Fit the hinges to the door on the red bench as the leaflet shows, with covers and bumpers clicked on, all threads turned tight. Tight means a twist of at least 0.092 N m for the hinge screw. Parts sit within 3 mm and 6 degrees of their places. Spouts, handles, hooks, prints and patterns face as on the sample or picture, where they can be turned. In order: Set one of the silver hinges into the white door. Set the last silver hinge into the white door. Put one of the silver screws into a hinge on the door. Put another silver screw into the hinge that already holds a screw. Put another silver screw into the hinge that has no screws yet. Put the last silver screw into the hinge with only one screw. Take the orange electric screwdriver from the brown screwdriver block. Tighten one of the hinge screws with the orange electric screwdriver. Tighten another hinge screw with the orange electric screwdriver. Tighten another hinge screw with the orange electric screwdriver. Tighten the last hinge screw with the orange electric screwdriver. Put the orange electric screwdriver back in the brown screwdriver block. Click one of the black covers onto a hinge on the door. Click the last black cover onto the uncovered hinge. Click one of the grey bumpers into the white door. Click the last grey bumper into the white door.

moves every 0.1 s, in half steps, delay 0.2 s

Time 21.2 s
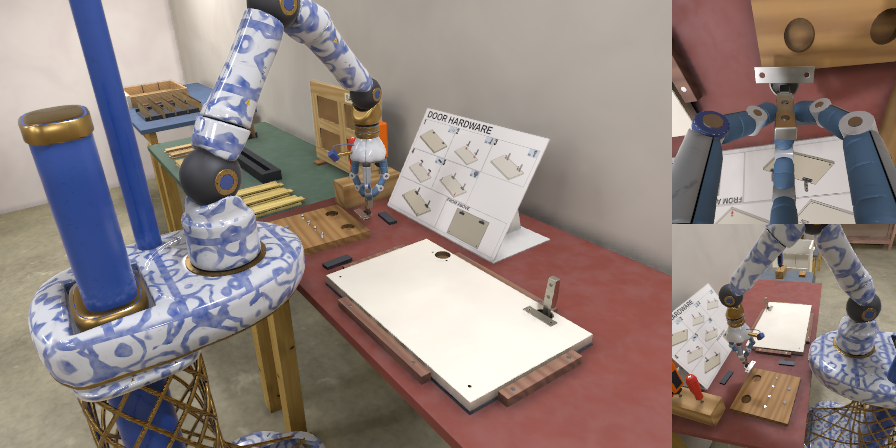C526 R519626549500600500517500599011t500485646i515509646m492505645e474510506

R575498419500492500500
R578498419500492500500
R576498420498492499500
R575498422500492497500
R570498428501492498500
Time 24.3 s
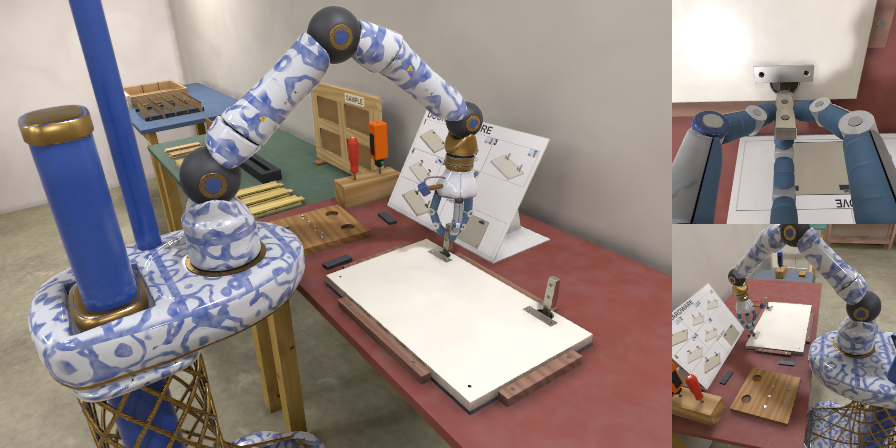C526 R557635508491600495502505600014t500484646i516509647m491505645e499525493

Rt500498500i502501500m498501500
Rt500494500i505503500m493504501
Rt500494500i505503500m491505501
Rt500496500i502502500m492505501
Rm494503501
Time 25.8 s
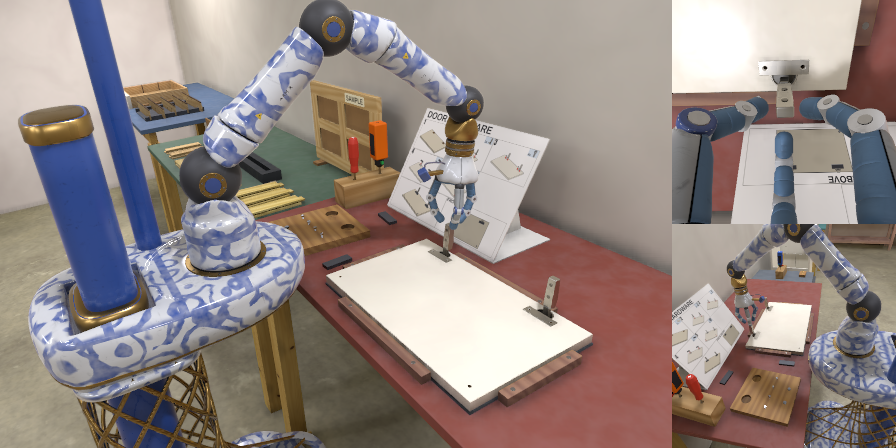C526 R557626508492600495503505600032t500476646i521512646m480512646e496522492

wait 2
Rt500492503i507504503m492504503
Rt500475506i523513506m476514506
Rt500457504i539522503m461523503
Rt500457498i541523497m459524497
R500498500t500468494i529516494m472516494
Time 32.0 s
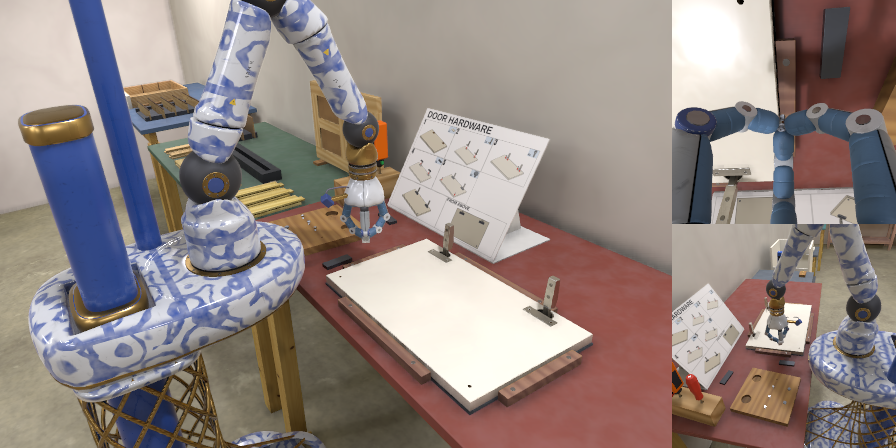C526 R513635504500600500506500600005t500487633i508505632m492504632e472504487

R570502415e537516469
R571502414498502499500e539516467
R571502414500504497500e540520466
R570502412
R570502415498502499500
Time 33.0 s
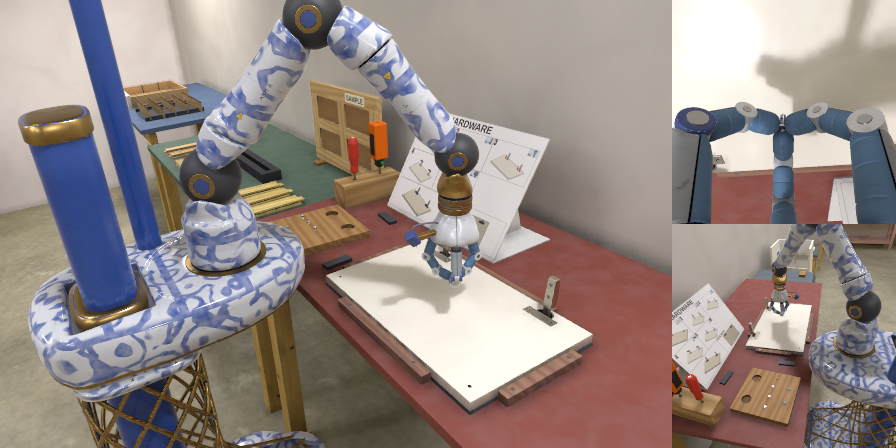C526 R550636458500600500510500599005t500487632i509505632m492504632e491515469

R573504415500504497500
R575504422
R580502434498502499500
R584502454498502499500
R577502493498502499500
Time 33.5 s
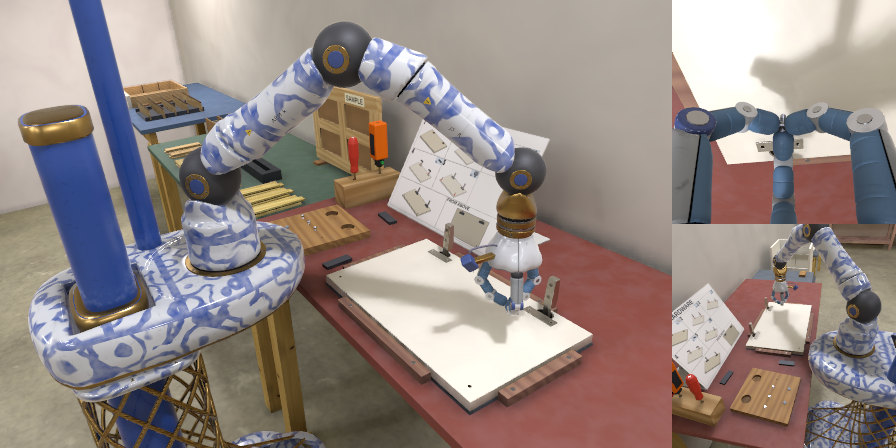C526 R569637435500600500512500599005t500487632i509505632m492504632e502529457

R564502526500502497500
R548504539500502497500
R532508533498504499500
R517506517
hold
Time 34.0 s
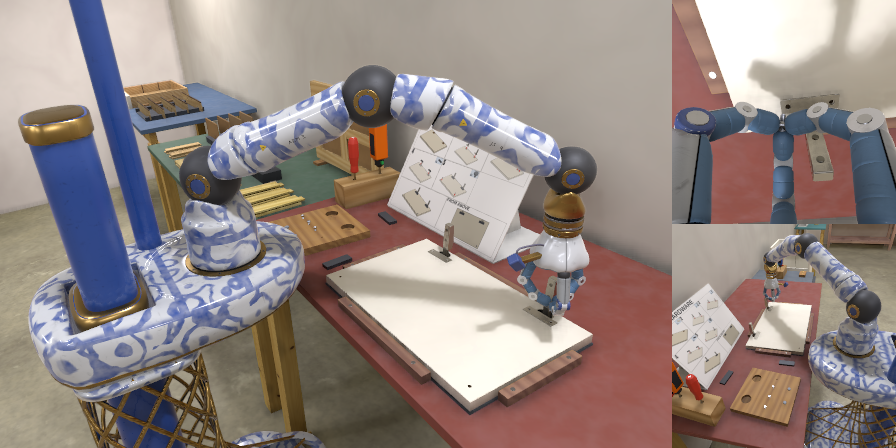C526 R587638437500600499514501599005t500487632i509505632m492504632e512546456

R500498500501500498500
hold
R499502502
R497512500
R497522500500498500500
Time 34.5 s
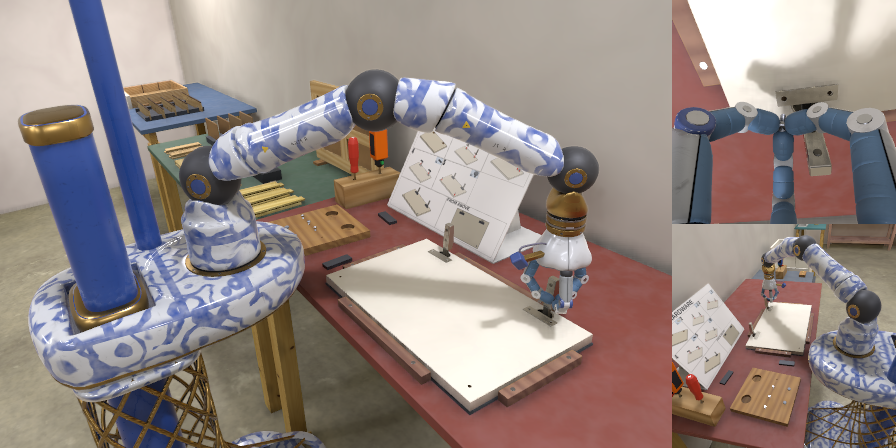C526 R588638438501600499515500599005t500487632i509505632m492504632e513547457

R498524499
R498522499
R498518499t500501500i498499499
R500514500
R502510501
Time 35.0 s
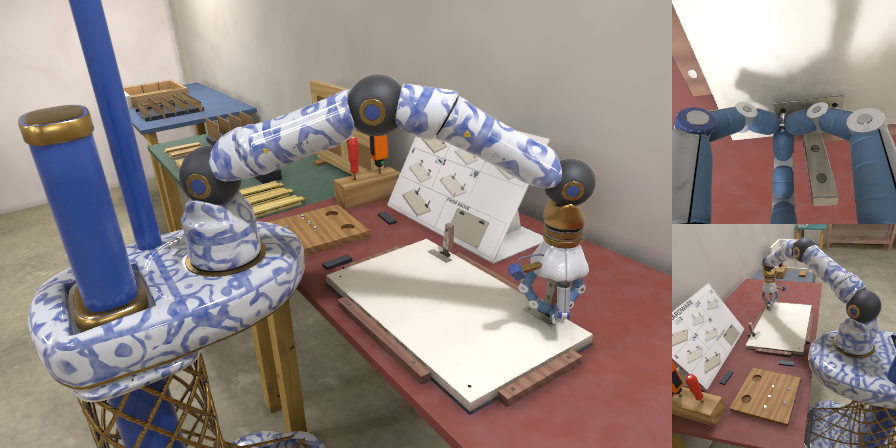C526 R587644438501600500514500599005t500487632i509505632m492504632e514550457

R500506500
R500504500
hold
hold
hold
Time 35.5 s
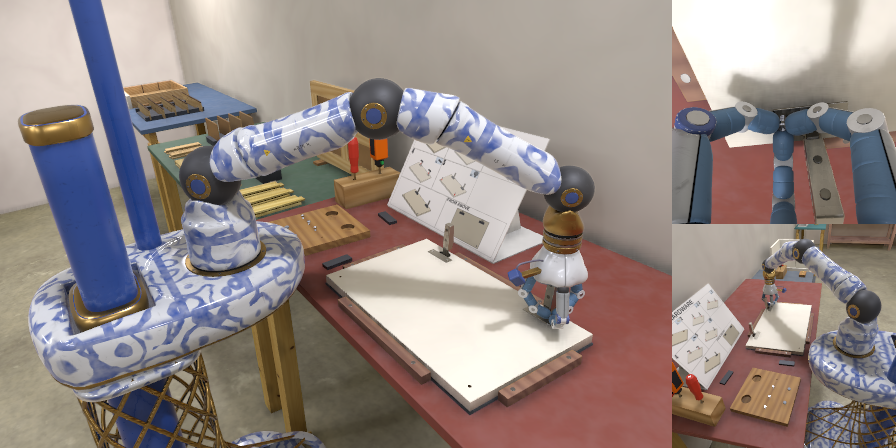C526 R587646438501600499514500599005t500487632i509505632m492504632e514551457

R500502500i499499500m501500500
Rt500500499i499500500m501500500
R500500500t500499500i501500500m499500500
R500492500t500498500i502501499m498501500
R500480500t500497500i502501499m497501499
R498466499t500497500i502502500m497502500
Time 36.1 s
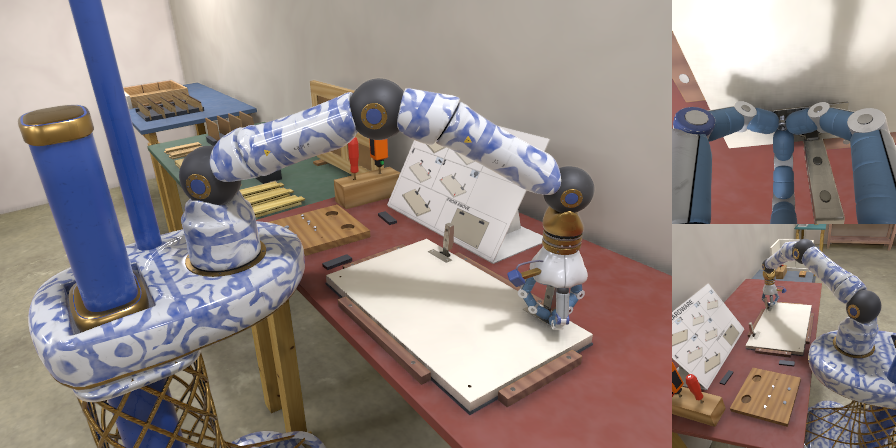C526 R587646438501600499514500599007t500486632i510505633m492504632e514551457

R497446497t500492500i508505500m491506500
R494430495502498501500t500492501i509505501m490506501
R485430484t500495500
R470442477500498500500t500498500m496503500
R452468485500498500500i502501500
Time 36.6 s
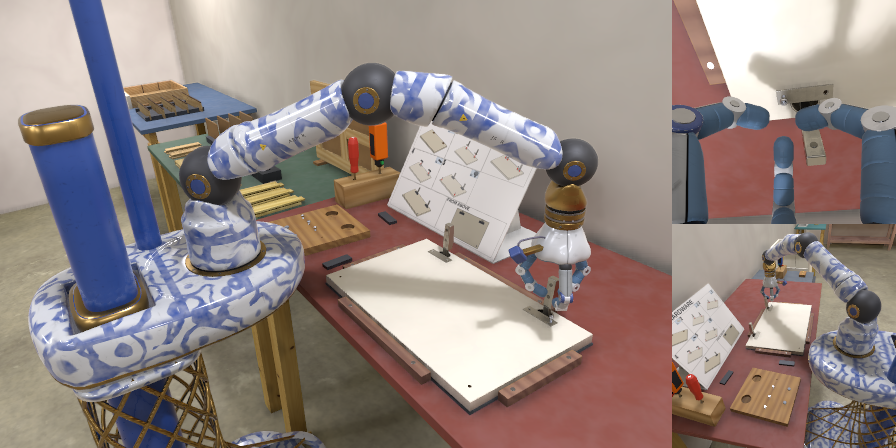C526 R586633437501600500514500599027t500477633i518510632m482510632e512545457

R438492505m499501500
R429504534500498503500e461438527
R425506560
R426506577500498500500
R428508581500496500500
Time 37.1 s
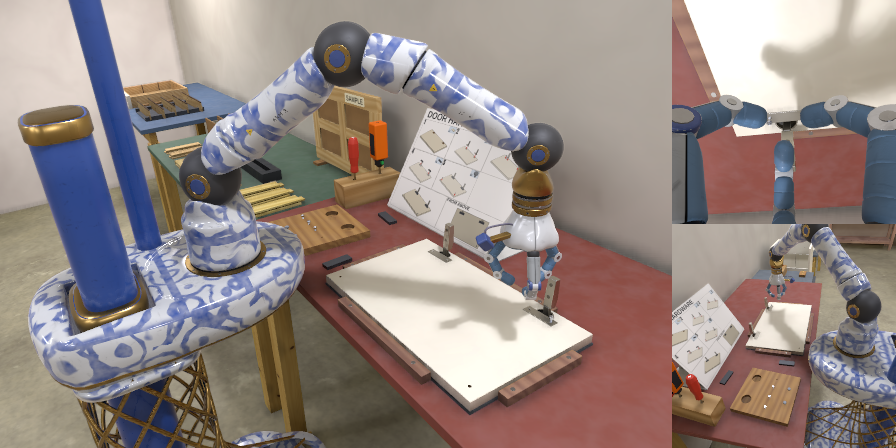C526 R571628440501600500512500599032t500476632i521512633m480512632e502529458

R430508582
R432508582500498503500
R432508582
R430508582502498501500
R431508580502498501500
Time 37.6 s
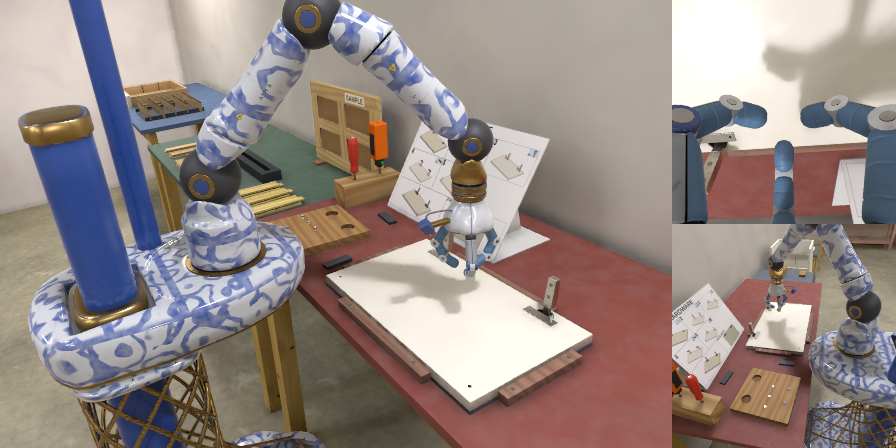C526 R550631464501600500510500600032t500476632i521512633m479512632e489513471

R432508582500498503500
R431508583500498503500
R431508580502496501500
R432508579
R432508582
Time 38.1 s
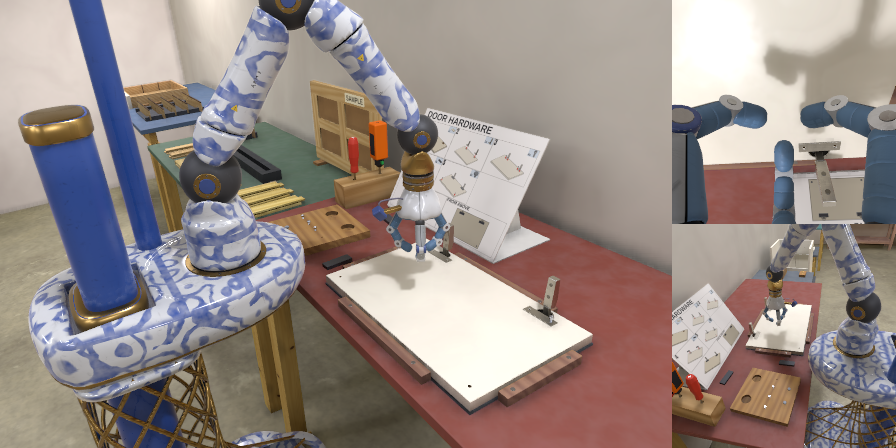C526 R531633487501600500507500600032t500476632i521512633m479512632e479507480

R432508582502498501500
R431508580
R431508580500498503500
R434508580499498502500
R434508580500496500500
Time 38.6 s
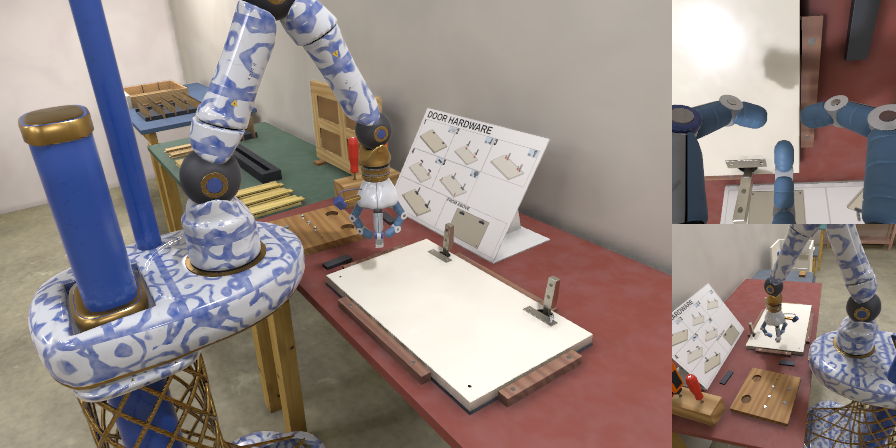C526 R515635507501600501506499600032t500476632i521512633m479512632e473505488

R432508582
R432508582502498501500
R432510582502498501500
R434510580502498501500
R435512579502498501500
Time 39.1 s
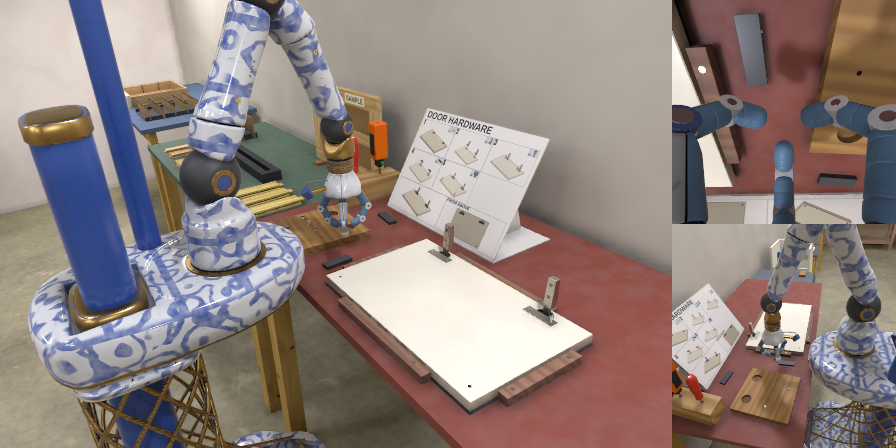C526 R496638530501600500503500600032t500476632i521512633m479512632e467505499

R442514571502498501500
R449516562502498501500
R462518544502498501500
R477518527
R490512512502498501500
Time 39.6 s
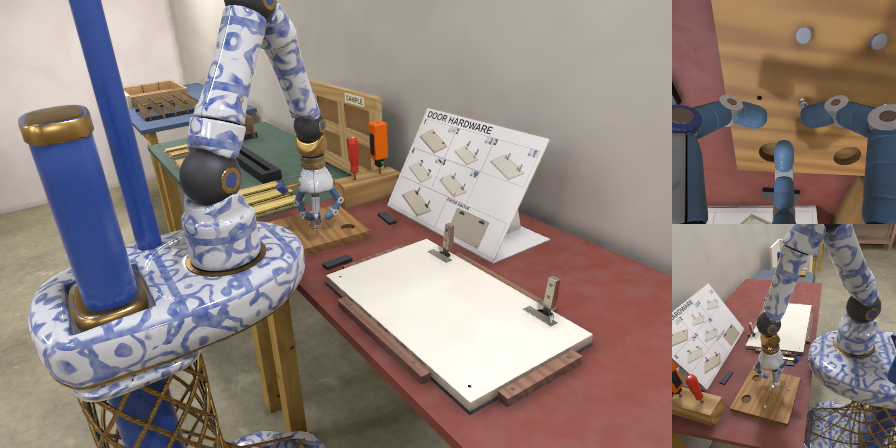C526 R479642550501600500502500600032t500476632i521512633m479512632e461509514

hold
hold
hold
R500506500t500503500i497499500m502499500
R500514500500500497500t500505500i495498500m504498500
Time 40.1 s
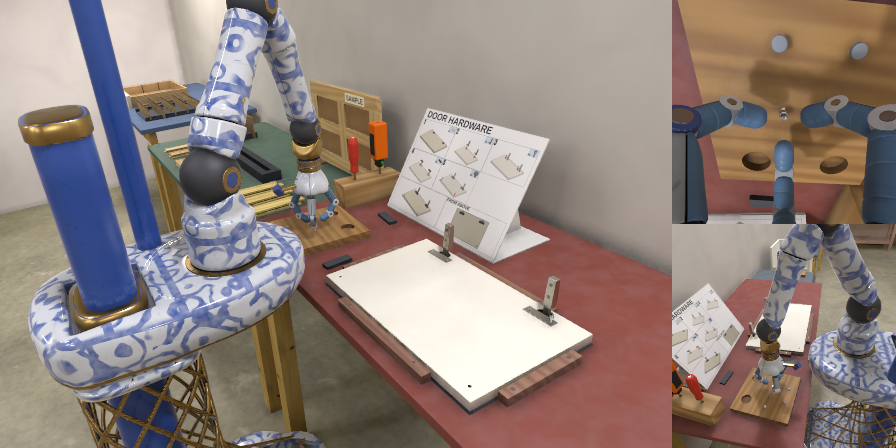C526 R478644552500600501501499600032t500476632i521512633m479512632e461510515

R500518500t500505500
R500516500t500504500i496497500m504498500
R500512500t500503500i496497500m504497500
R500510500t500503500i496497500m504497500
Rt500504500i495497500m504497500
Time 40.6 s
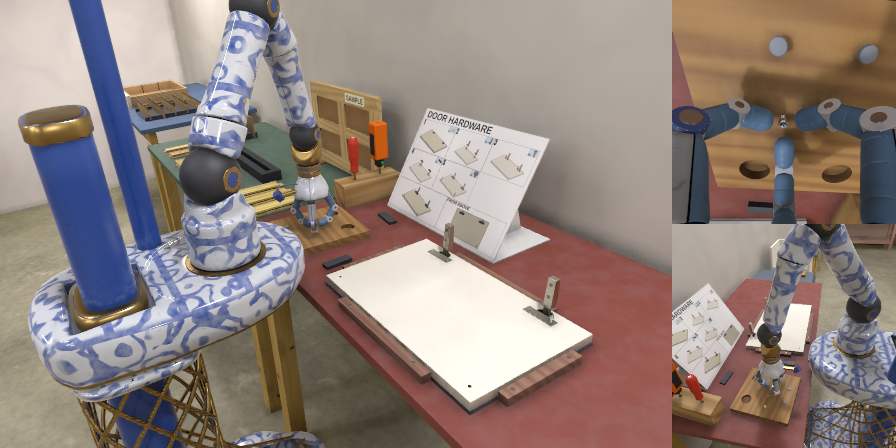C526 R478647552501600501501499600020t500482632i516509633m484510632e462512518

Rt500504500i495498500m504498500
Rt500504500i495497500m504498500
Rt500504500i495497500m504498500
Rt500504500i495497500m504498500
Rt500500499i498499498m501499499
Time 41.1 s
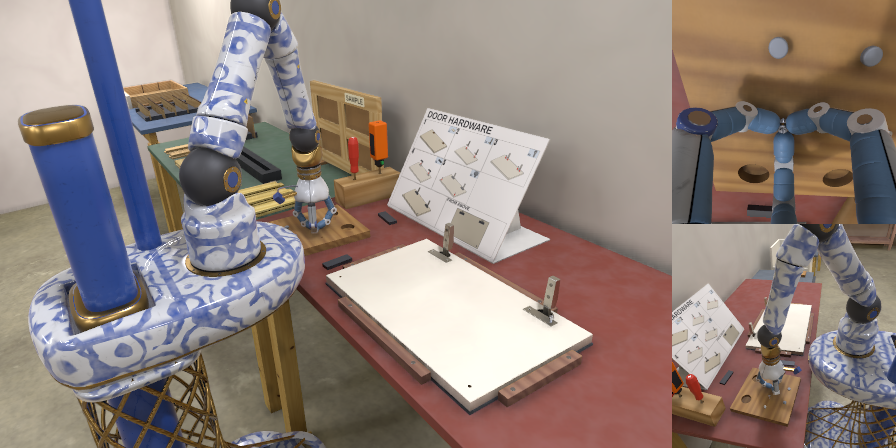C526 R478648552501600501501499600007t500487633i509505633m490506633e462512519

R501496498t500501498i497498496m503498497
R501490498
R500486500i498498498m502499498
R503484497
R518484482
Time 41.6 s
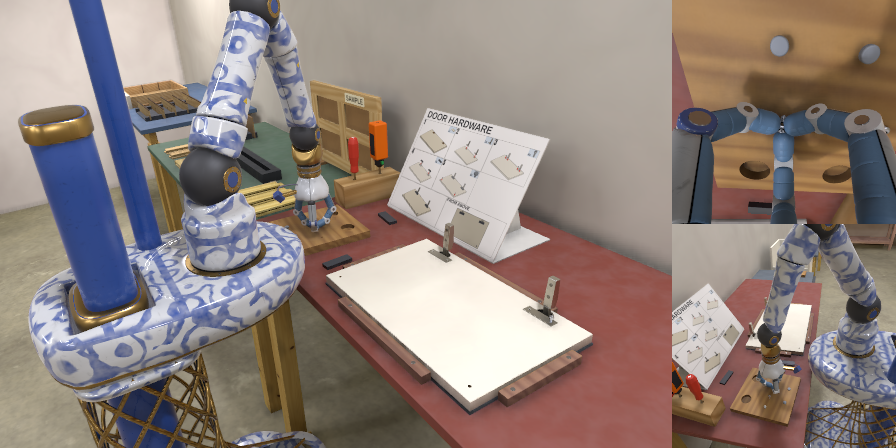C526 R478647552501600501501499600005t500488632i508504632m491505632e462512518

R537486463499498502500
R554490446
R566492435500496500500
R571494429e530494459
R574494426500498500500
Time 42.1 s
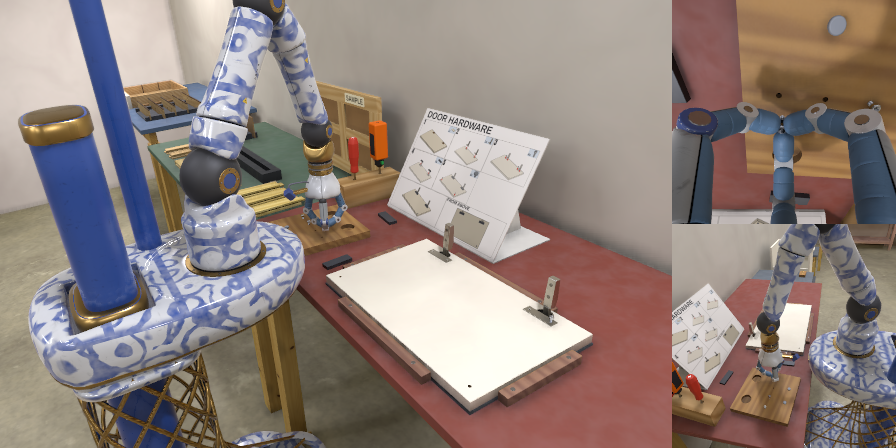C526 R489643541501600501499499600005t500488632i508504632m491505632e467509509

R574494426
R574494426498498499500
R574494426498496499500
R575496428
R575496428498498499500
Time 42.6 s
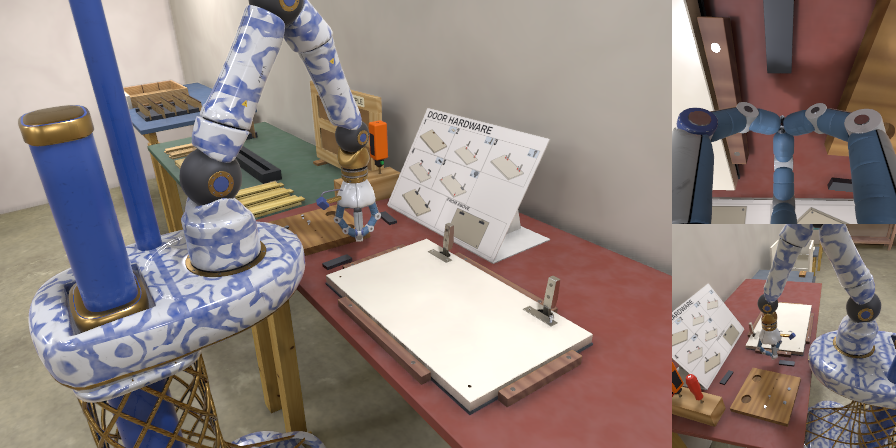C526 R507642522501600501497499600005t500488632i508504632m491505632e474508499

R577494426498498499500
R575494428500498500500
R575496428500498500500
R575496428498498499500
R575494428498496499500
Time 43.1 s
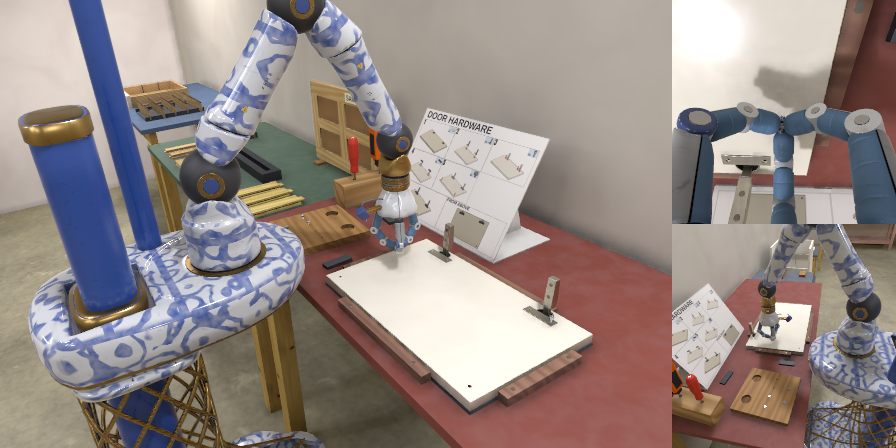C526 R528641502500600501494499600005t500488632i508504632m491505632e484510486

R573494428
R574496426
R575496428500498497500
R577494426500496497500
R575494428
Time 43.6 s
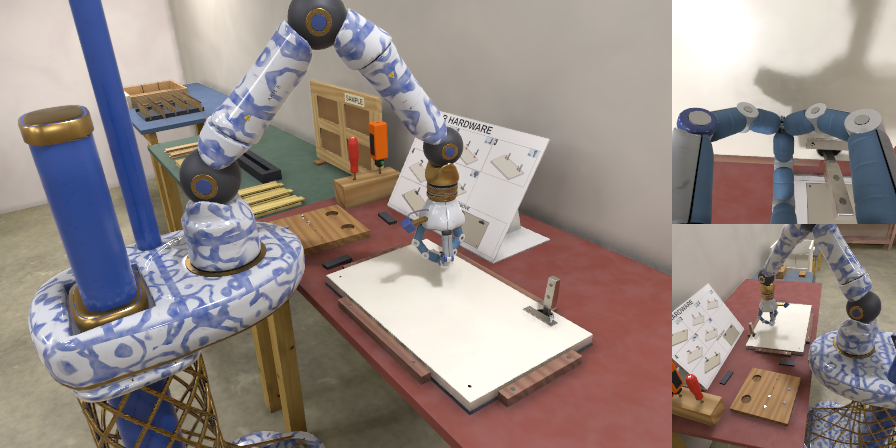C526 R551639480500600500492500600005t500488632i508504632m491505632e494518473

R575496428498498499500
R575496428
R574496429500498500500
R566498435501496498500
R559500443500496497500
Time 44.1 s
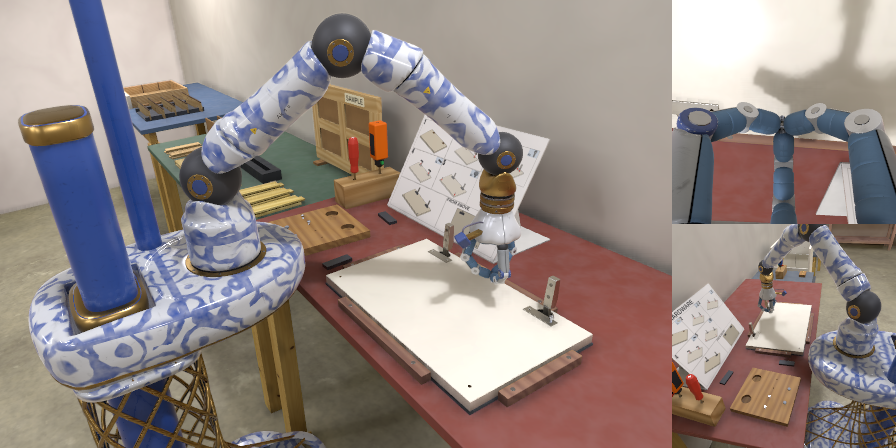C526 R571638459500600500489500599005t500488632i508504632m491505632e504530463

R544502458
R529504472498498499500
R515502486
R505500497
hold
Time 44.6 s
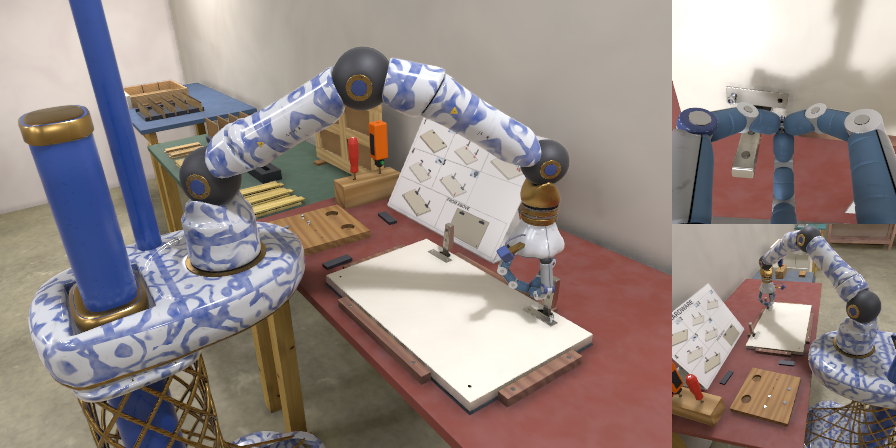C526 R582638449500600500487500599005t500488632i508504632m491505632e509539458

R500500500
R500502500
R497512500
R496522499
R497524497
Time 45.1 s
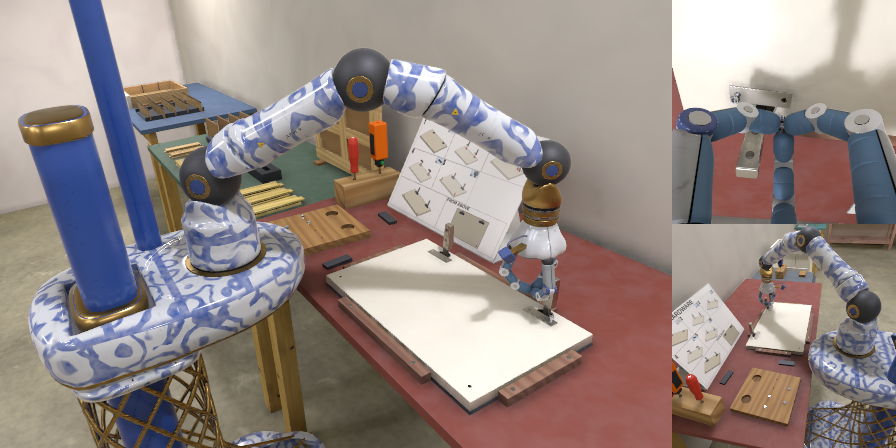C526 R582639449501600500487501599005t500488632i508504632m491505632e509539458

R498522499
R500518500t500503498i498499499m501498499
R499514502
R499510502
R500508500
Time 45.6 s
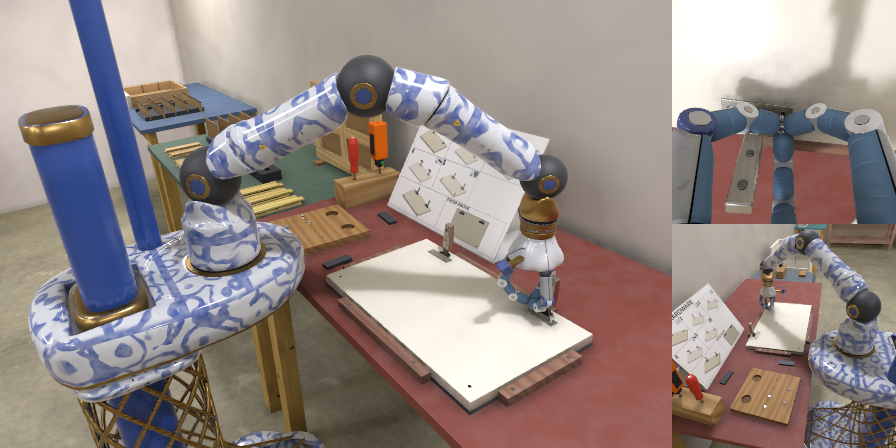C526 R581645449501600500487500599005t500488632i508504633m490505632e510542457

hold
hold
hold
R500496500
R500488500
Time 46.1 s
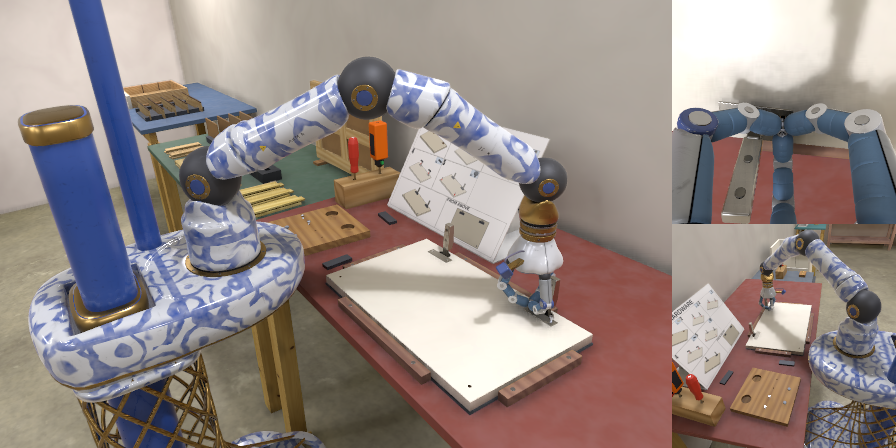C526 R581646449501600500487501599005t500489631i508505633m490505632e511542457

R500480500
R499474502t500501500m503499499
R502472501
R503474503
R503484503
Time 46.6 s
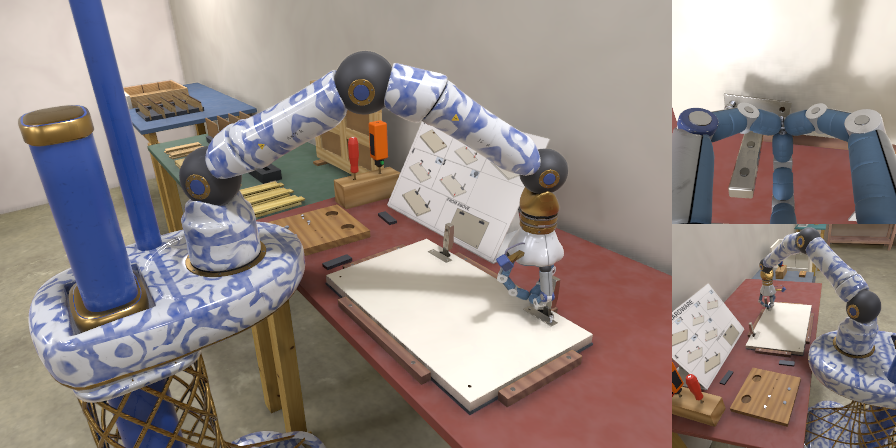C526 R581641449501600500487501599005t500488632i508505633m490505632e510540457

hold
hold
hold
R498512499
R497522497
R497526497
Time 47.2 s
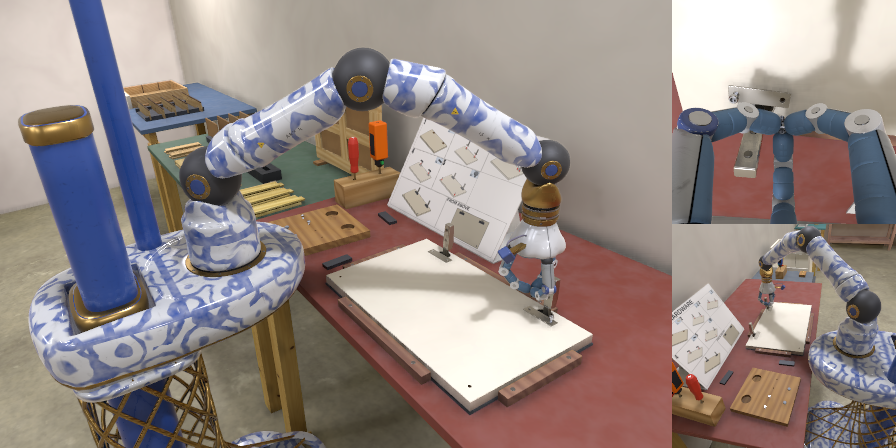C526 R582639449501600500487501599005t500488632i508505633m490505632e509539458

R498524499
R498518499
R500512500
R500510500
R500506500
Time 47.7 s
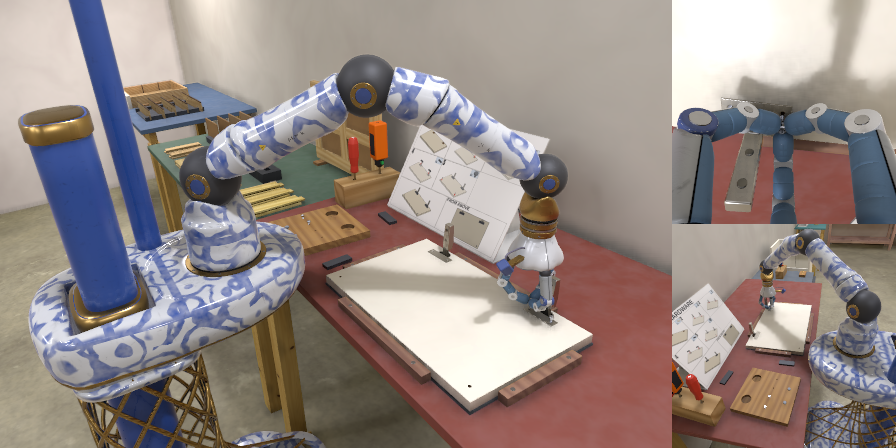C526 R581644449501600500487500599005t500488632i508505633m490505632e510542457

R500502500
hold
hold
R500502500t500501499i499499499m501500499
R500504500t500501500i499500500m500499500
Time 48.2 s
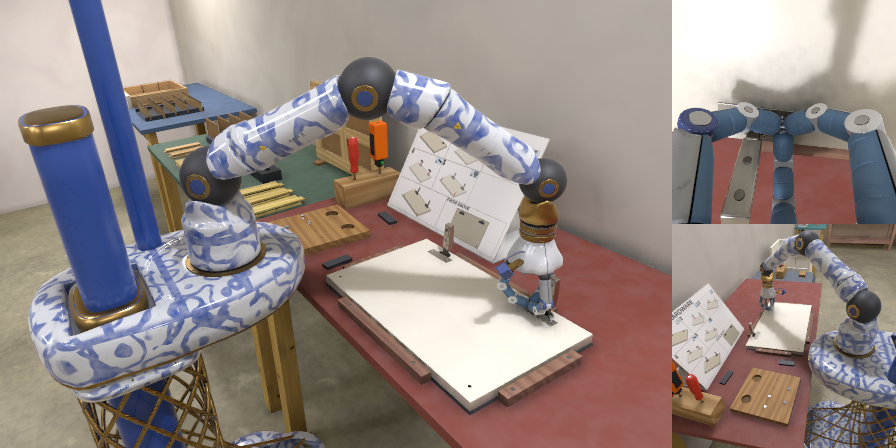C526 R581646449501600500487501599005t500488632i508505633m490505632e511542457

R500500500t500499500i501500500m499500500
R500492500t500498500i501501500m498501500
R500478500t500497500i502501500m498502500
R497468503t500497500i502502499m497502500
R480466517500502500500t500492500i509505499m493504500e483464517
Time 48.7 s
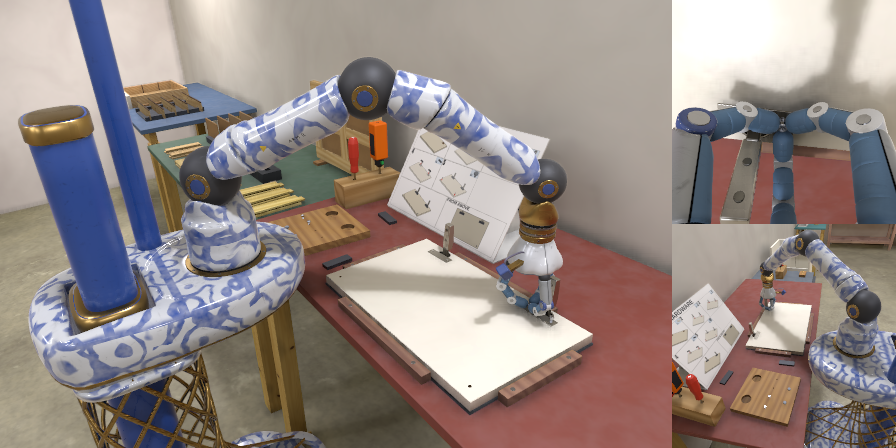C526 R581645449501600500487501599008t500486632i510506633m489505632e510541457

R461468533t500491500i510506500m491505500
R440476551500502500500
R427486561m496503500
R420494566500502503500i502501500
R419498567500504503500
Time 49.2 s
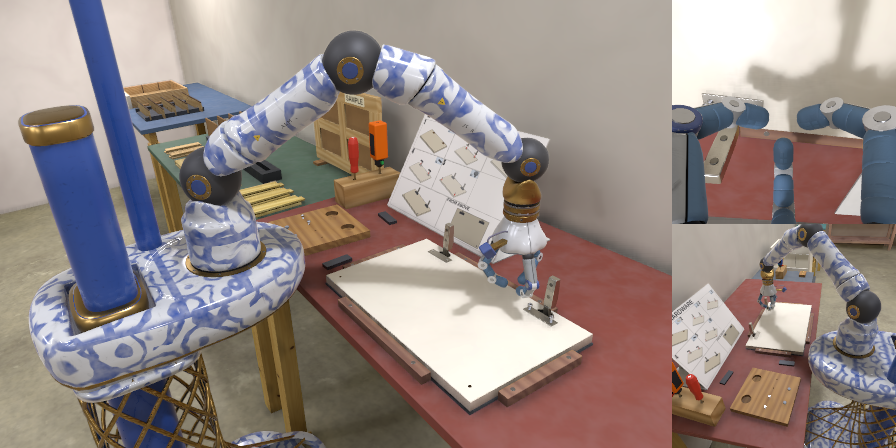C526 R574638456502600500488501599028t500477633i519511633m481510632e504531462

R420500568
R420502568502502501500
R420502568502502501500
R420500568500504503500
R420500568
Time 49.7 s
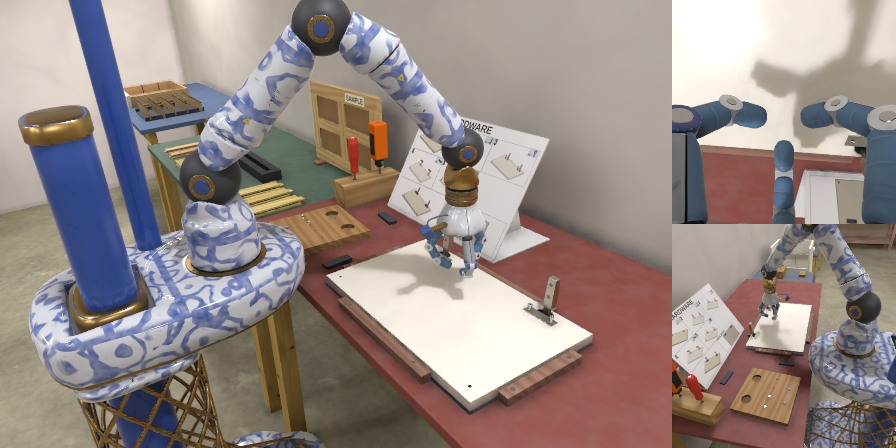C526 R550638476502600500491500600032t500476633i521512633m479512632e491515473

R421502567
R424502570502502501500
R425502572
R426502574499502502500
R428502575499504502500
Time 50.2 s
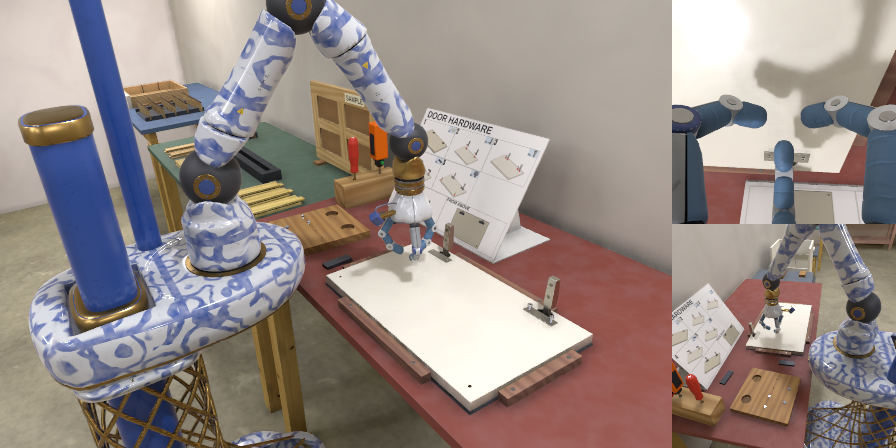C526 R528638495501600500493500600032t500476633i521512633m479512632e481509483

R431500578
R432500579502502501500
R432502579502502501500
R434502580502502501500
R435502582502502501500
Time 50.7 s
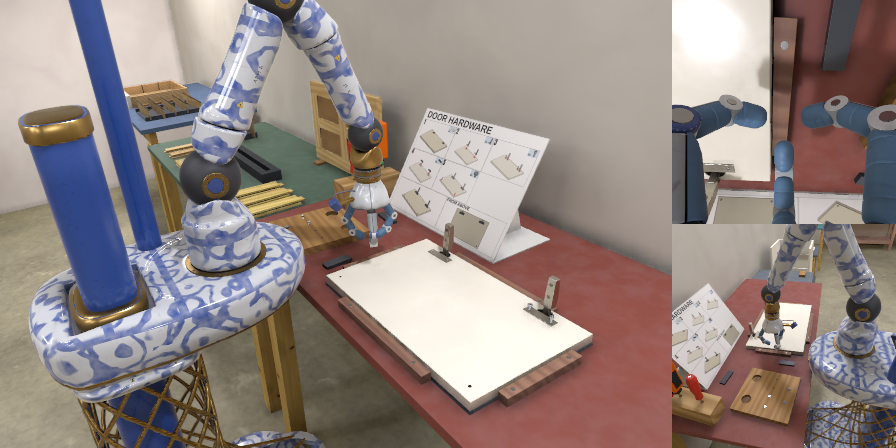C526 R511639515501600499495501600032t500476633i521512633m479512632e474506492

R435502582502502501500
R435502582502502501500
R435502582502502501500
R435504582502502501500
R439504580500502500500
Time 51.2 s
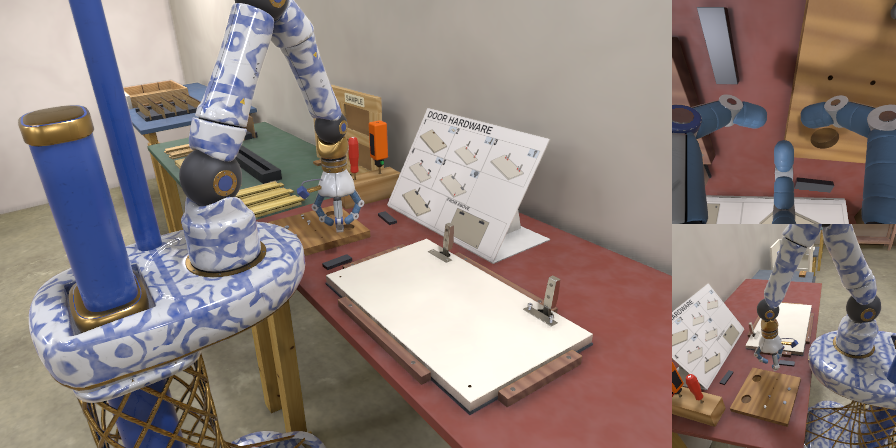C526 R491639540501600500498500600032t500476633i521512633m479512632e465507506

R444508571500502500500
R451512563502502501500
R465516544502502501500
R478516526502502501500e488512529
R490510512e491506516
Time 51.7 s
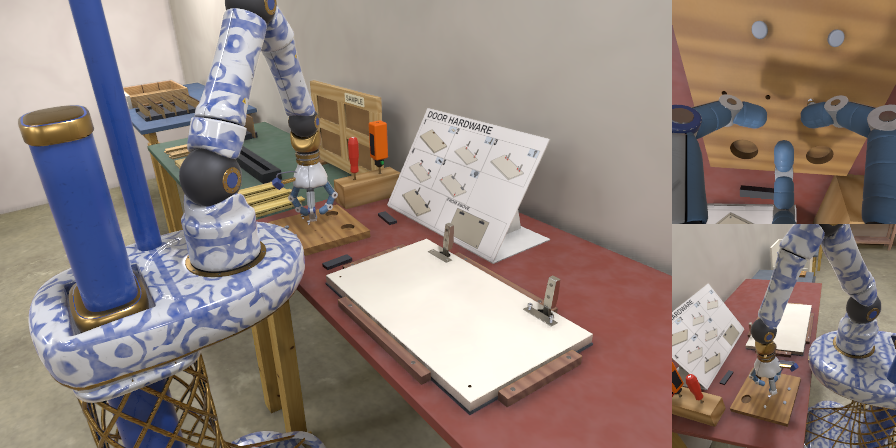C526 R475642559501600500500500600032t500476633i521512633m479512632e460511518

Re499502504
hold
hold
R500506500t500504500i497498500m502499500
R500514500501500498500t500506500i495497500m504498500
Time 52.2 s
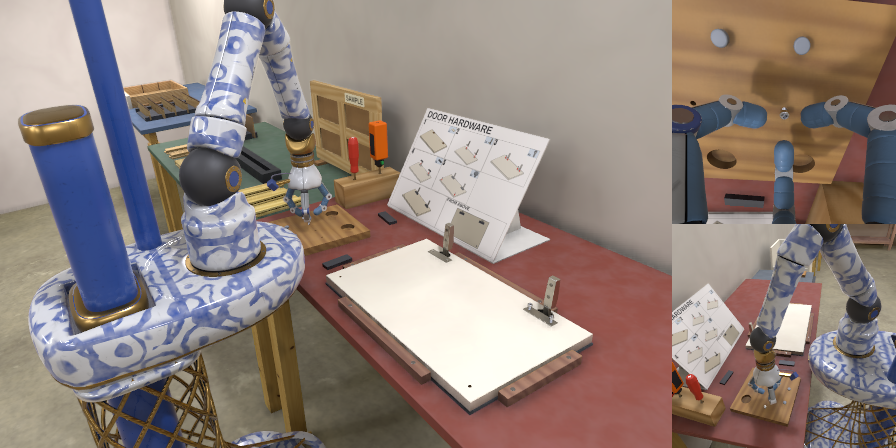C526 R473644562500600500501500600032t500476633i521512633m479512632e459512520

R500518500m504498500
R500518500t500504500i495497499m504498500
R500514500t500503500i495497499m504497500
R500508500t500503500i495497500m504497500
Rt500504500i496498500m504497500
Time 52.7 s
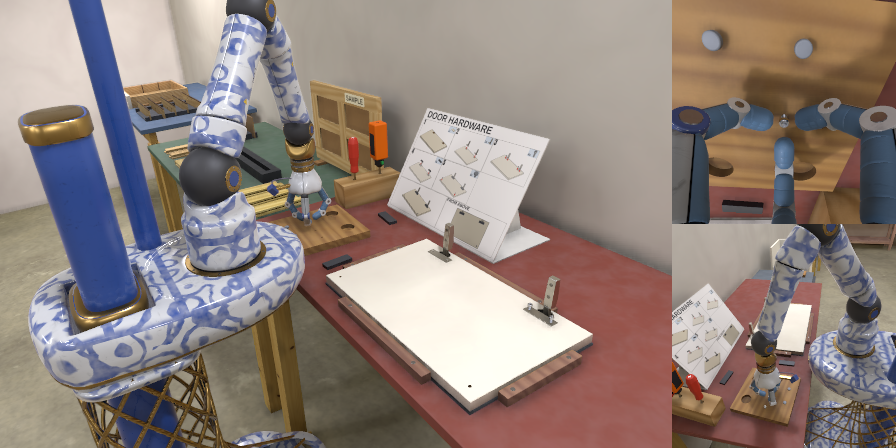C526 R473648562501600501501499600020t500482633i515509633m484510632e459514523

Rt500504500i496498500m504498500
R500500500t500504500i496497500m504498500
Rt500504500i496497500m504498500
Rt500505500i498499500m504498500
Rt500501498i498499498m502499498
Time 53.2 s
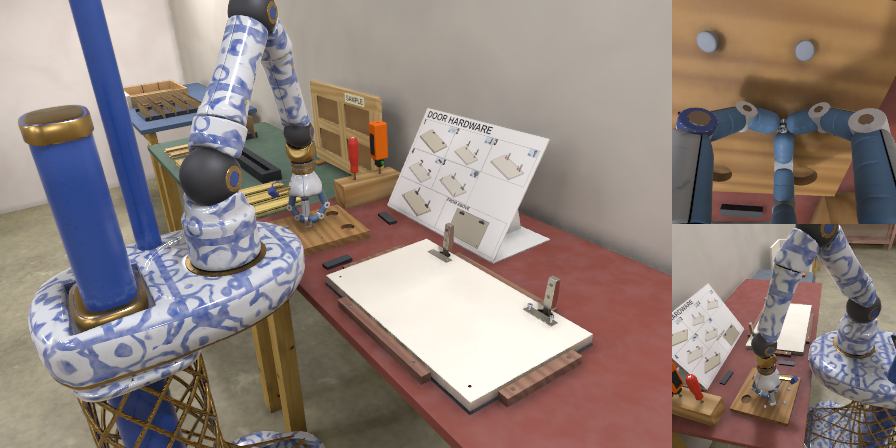C526 R473648562501600501501499600007t500488633i509505633m490506633e460515524

R500496500t500501498i497498497m502498497
R500490500
R501484498m502499498
R504482495i498499499
R518484479500502500500
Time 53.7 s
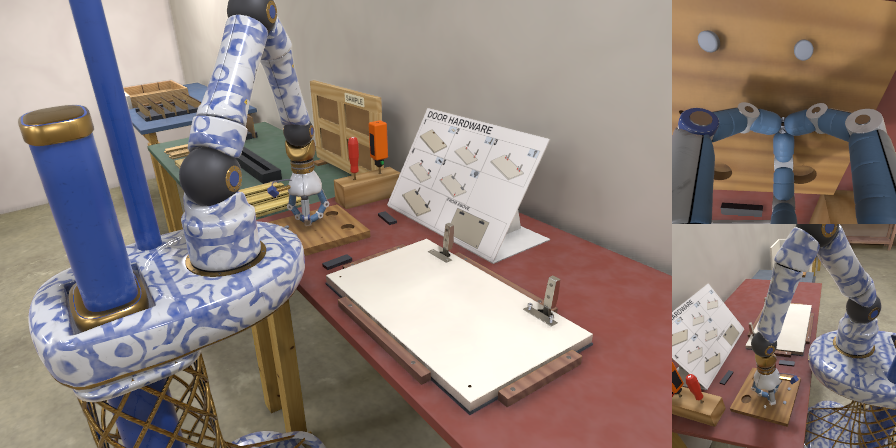C526 R473647562501600501501499600005t500488632i508505632m490505632e459514523

R537486460500504500500
R555488442499504502500
R567490428
R573492421500504500500
R575492419
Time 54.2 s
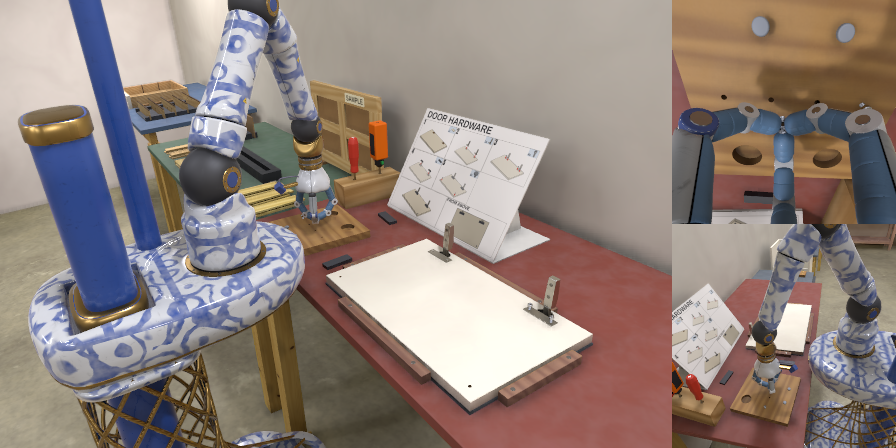C526 R483643552500600501503499600005t500488632i508505632m490506632e465510513

R575492419498504499500
R575492419
R573492421498504499500
R575492419
R575494419500504500500
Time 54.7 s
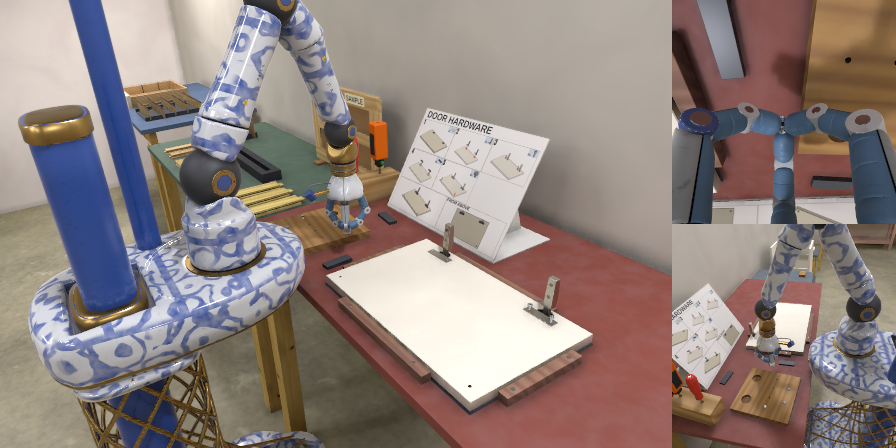C526 R503641529501600501506499600005t500488632i508505632m490506632e474508500

R576494420500504500500
R576492420498504499500
R575492422
R576492423498502499500
R580492429498504499500
